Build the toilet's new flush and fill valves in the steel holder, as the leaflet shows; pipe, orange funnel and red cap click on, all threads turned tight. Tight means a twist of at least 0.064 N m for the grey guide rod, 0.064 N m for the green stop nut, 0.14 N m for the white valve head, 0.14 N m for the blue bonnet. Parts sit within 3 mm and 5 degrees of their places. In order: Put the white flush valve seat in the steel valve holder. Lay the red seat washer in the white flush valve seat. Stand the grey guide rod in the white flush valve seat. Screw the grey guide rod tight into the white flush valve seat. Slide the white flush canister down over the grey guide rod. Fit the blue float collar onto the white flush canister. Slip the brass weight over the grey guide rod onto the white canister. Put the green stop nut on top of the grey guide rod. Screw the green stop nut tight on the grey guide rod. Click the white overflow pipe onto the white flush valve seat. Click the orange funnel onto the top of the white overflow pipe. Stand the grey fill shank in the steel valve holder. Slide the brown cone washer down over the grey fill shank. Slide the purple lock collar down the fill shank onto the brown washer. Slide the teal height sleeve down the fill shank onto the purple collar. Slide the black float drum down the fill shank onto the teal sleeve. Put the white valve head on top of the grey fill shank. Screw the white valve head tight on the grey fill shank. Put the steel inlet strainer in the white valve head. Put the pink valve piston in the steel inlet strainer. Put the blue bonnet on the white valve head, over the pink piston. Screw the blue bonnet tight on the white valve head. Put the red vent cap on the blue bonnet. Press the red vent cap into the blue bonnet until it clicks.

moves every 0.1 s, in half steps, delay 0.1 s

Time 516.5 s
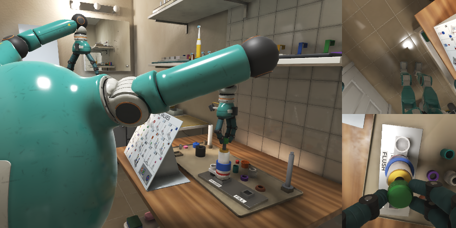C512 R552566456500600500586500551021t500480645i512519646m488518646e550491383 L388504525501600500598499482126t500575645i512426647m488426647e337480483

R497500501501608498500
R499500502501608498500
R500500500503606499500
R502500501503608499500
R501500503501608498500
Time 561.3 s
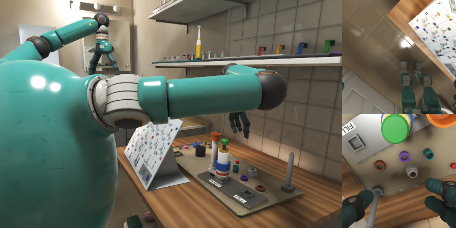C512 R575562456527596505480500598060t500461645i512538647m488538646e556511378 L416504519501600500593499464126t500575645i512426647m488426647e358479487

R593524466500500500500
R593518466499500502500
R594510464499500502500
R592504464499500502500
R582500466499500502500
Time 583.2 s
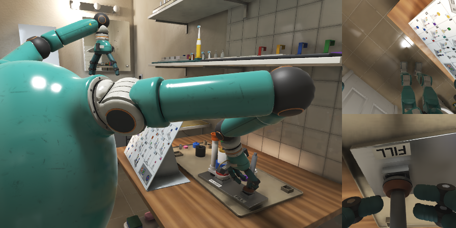C512 R566597430540590517457502590037t500472630i512526631m488526631e554506355 L416504519501600500593499464126t500575645i512426647m488426647e358479487

R476450485
R485450480499500502500
R491468485498500504500
hold
hold
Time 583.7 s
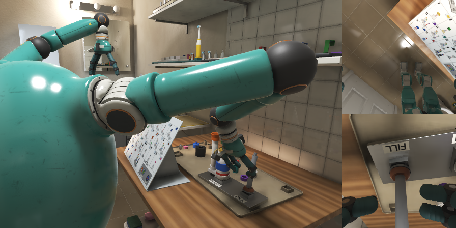C512 R561586426539590517457501590043t500470630i512529631m488529631e552497351 L416504519501600500593499464126t500575645i512426647m488426647e358479487

R502500501
hold
Rt500496505i500505505m500505505
Rt500485513i500517513m500518513
Rt500469516i500533516m500533516
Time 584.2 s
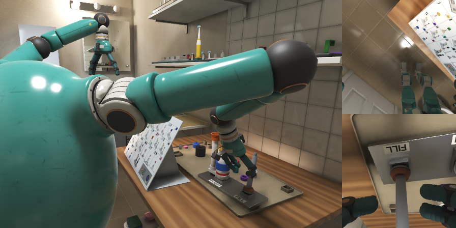C512 R561586426539591517457501590048t500467633i512533634m488532634e552497351 L416504519501600500593499464126t500575645i512426647m488426647e358479487

Rt500463510i500536510m500536510
Rt500474504i500522504m500522504
Rt500485499i500513499m500513499
Rt500494499m500505499
hold
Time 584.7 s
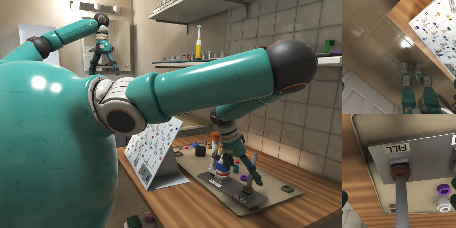C512 R561586426539591517457501590126t500427646i512572647m488572647e552497351 L416504519501600500593499464126t500575645i512426647m488426647e358479487

R502498501499502502500t500503500i500497500m500497500
R511486505497520512500t500512500i500488500m500488500
R520470509495544522500t500512500i500488500
R525458513494554528500t500510499i500489499m500490499
R527452514495554531500t500507500i500489500m500490500
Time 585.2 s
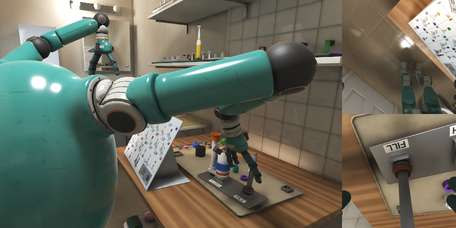C512 R564582427531595507477500597108t500437646i512562647m488562647e553499354 L416504519501600500593499464126t500575645i512426647m488426647e358479487

R530446515499554532500t500506500i500488500m500489500
R533442514502554531500t500505500i500488500m500488500
R531442514504550526500t500506500i500488500m500489500
R527444514506542520500t500507500i500488500m500489500
R516464509503524512500t500508500i500488500m500488500
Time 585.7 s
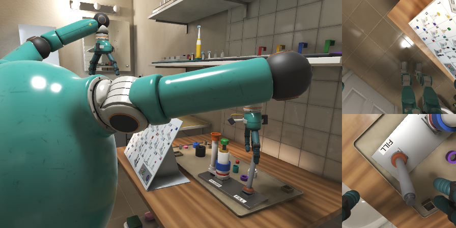C512 R572565432502600500529500596079t500447646i512543647m488544647e554502359 L416504519501600500593499464126t500575645i512426647m488426647e358479487

Rt500509500i500488500m500488500
R500500500500500500500t500509500i500488500m500488500
Rt500509500i500488500m500488500
Rt500509500i500495500m500495500
Rt500512500i500495500m500494500
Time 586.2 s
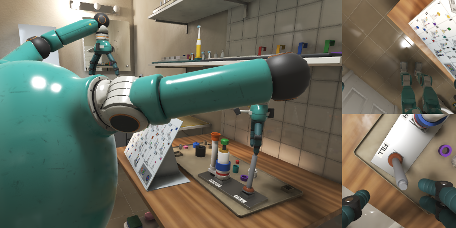C512 R573563432500600500532500595052t500459646i512527647m488529647e554502359 L416504519501600500593499464126t500575645i512426647m488426647e358479487

Rt500512500
R500506500t500505500i500499500m500499500
R499518502t500504499i500496499m500495499
R499532502t500504500i500499500m500499500
R499540502t500504499i500498499m500498499
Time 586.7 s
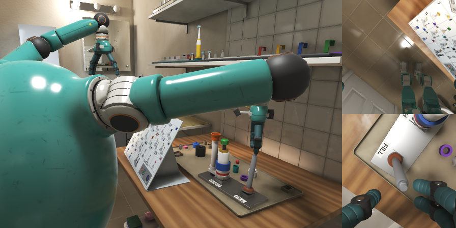C512 R573567432500600500532500595034t500472646i512523646m488523646e555503359 L416504519501600500593499464126t500575645i512426647m488426647e358479487

R499540502t500506498i500497499m500496499
R500532500t500502500i500501500m500501500
R500522500
hold
hold
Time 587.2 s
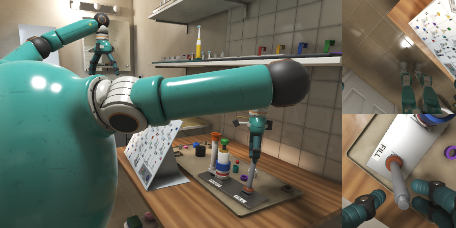C512 R573575432500600500532500595031t500475645i512523646m488524646e555506360 L416504519501600500593499464126t500575645i512426647m488426647e358479487

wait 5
Rt500505500i500496500m500496500
hold
Rt500505500i500496500m500496500
Rt500505500i500496500m500496500
Rt500505500i500496500m500496500
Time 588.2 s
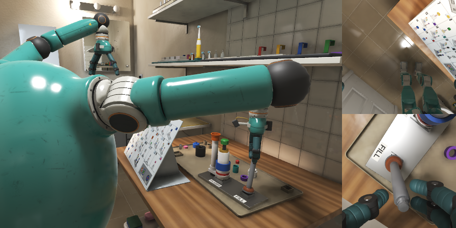C512 R573575432500600500532500595023t500480646i512520646m488520646e555506360 L416504519501600500593499464126t500575645i512426647m488426647e358479487

Rt500505500i500496500m500496500
Rt500505500i500496500m500496500
Rt500505500i500496500m500496500
Rt500505500i500496500m500495500
Rt500500499i500496500m500501500
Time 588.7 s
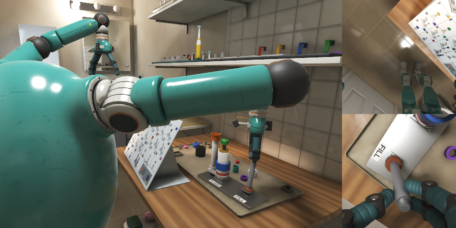C512 R573574432500600500532500595011t500487646i512513647m488515647e555506360 L416504519501600500593499464126t500575645i512426647m488426647e358479487

Rt500504498i500498499m500497499
Rt500508496i500495498m500494498
Ri500496498m500494498
hold
Ri500495498
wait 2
R495498496
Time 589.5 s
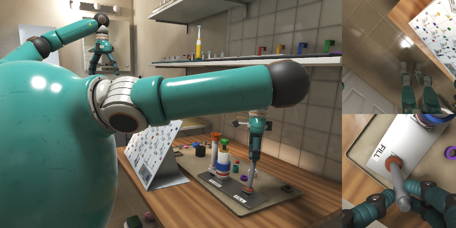C512 R573575432500600500532500595009t500488645i512513646m488514646e555506360 L416504519501600500593499464126t500575645i512426647m488426647e358479487

R491498492
R485498489
R481500488
R485502489
R492504494
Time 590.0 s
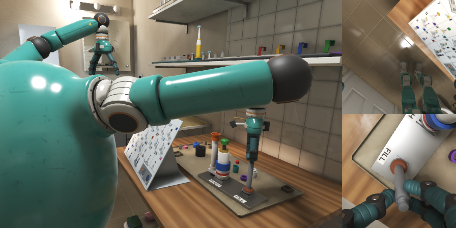C512 R569575430500600500532500595008t500488645i512513646m488513646e554503357 L416504519501600500593499464126t500575645i512426647m488426647e358479487

R497504497500500500500
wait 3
Rt500504499i500498500m500498500
Rt500499500i500500501m500500501
R500506500t500498500i500502500m500502500
R502508501t500497500i500503500m500503500
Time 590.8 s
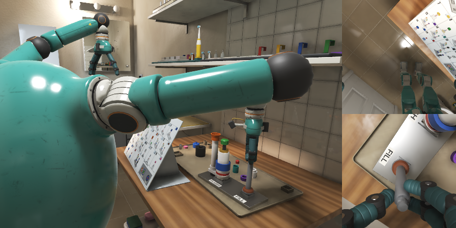C512 R569576429500600500532500595012t500486645i512514646m488514646e554502357 L416504519501600500593499464126t500575645i512426647m488426647e358479487

R502506501t500497500i500504500m500504500
Rt500491500i500508500m500508500
Ri500506500m500506500
hold
Rt500498500
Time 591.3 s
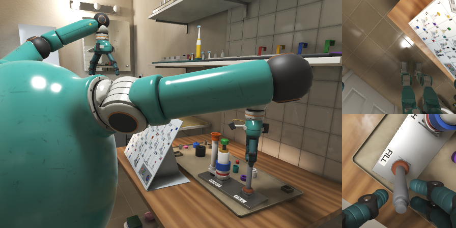C512 R569576429500600500532500595027t500477645i512522646m488522646e554503357 L416504519501600500593499464126t500575645i512426647m488426647e358479487

R500486500t500493500i500507500m500507500
R500468500t500493500i500507500m500507500
R500456500
R499454502500496500500
R509462508500480496500
